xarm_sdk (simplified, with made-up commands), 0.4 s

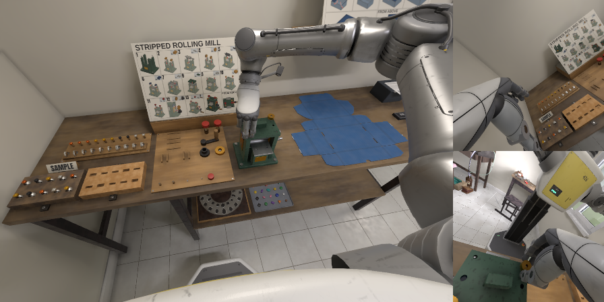R 538 -152 178, 0 0 -100, -95 31 0, 17, tips 16 34 135, 26 68 136, 7 68 135, -11 46 60. L 435 517 445, 0 0 -100, -100 0 0, 104, tips 9 10 133, 25 -112 135, 6 -113 135, -11 -113 131. Base. Head -9 51. Camera 130 -10 602, 61 -10 -78, -16 -99 0
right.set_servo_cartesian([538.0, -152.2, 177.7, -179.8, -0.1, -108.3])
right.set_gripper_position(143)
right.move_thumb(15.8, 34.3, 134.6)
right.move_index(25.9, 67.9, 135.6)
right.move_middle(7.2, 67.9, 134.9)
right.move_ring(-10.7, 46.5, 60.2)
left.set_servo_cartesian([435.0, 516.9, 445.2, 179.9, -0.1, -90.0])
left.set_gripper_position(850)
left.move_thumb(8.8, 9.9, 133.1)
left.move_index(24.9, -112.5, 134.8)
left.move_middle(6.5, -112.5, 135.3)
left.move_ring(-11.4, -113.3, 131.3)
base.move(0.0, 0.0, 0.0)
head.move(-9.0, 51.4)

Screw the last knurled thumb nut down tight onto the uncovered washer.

right.set_servo_cartesian([537.5, -153.0, 176.9, -179.8, -0.2, -111.3])
right.set_gripper_position(13)
right.move_thumb(15.8, 56.9, 126.5)
right.move_index(23.8, 56.6, 131.5)
right.move_middle(6.4, 59.3, 130.8)
right.move_ring(-10.7, 46.6, 60.2)
left.set_servo_cartesian([434.9, 516.7, 445.3, 179.9, -0.1, -90.0])
base.move(0.0, 0.1, 0.0)
